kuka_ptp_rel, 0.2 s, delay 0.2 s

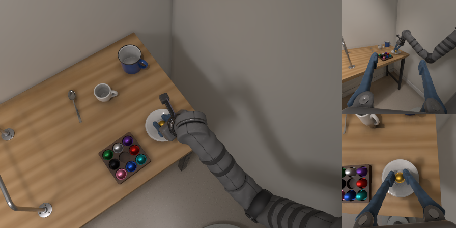R joints 19 6 15 107 38 -119 -135, 579 -407 40, 47 -18 -86, -36 -93 0, 24. L joints -12 63 -10 135 -58 35 -89, 374 121 228, 31 -95 -7, -95 -31 -8, 124. Camera 423 -140 915, 15 -33 -93, -90 -44 1

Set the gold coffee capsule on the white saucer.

R: PTP_REL {A1 -0.08, A2 0.07, A3 -0.05, A4 -0.03, A5 -0.03, A6 0.18, A7 -0.01}
R: GRIP(20.8)
